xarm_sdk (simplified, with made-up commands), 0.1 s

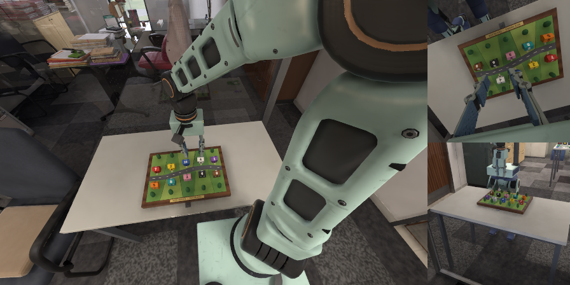R 339 162 950, 0 -1 -100, 5 100 -1, 46. Base. Camera -4 126 1413, 63 -8 -77, -12 -99 0
arm.set_servo_cartesian([338.8, 162.2, 949.6, -179.5, 0.0, 177.0])
arm.set_gripper_position(283)
base.move(0.0, 0.0, 0.0)

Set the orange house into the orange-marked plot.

finish()
